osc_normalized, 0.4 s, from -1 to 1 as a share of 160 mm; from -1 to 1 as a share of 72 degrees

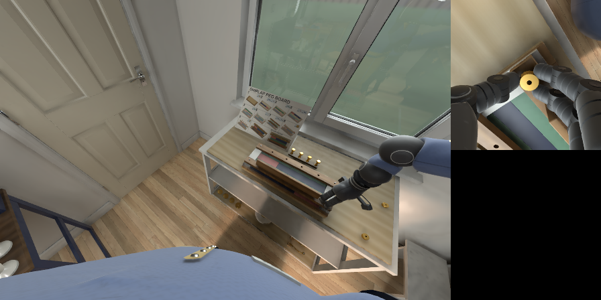R 497 -400 830, 1 1 -100, -43 90 0, 16, tips 0 -19 177, 15 19 179, -15 20 179. Base. Camera 130 10 1516, 63 15 -76, 23 -97 -1

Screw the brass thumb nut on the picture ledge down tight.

[0.011, 0.015, 0.002, -0.004, -0.001, 0.543, 0.64, 0.000, -0.039, 0.001, 0.000, 0.040, -0.003, 0.000, 0.041, -0.004, 0.000, 0.000, 0.000]
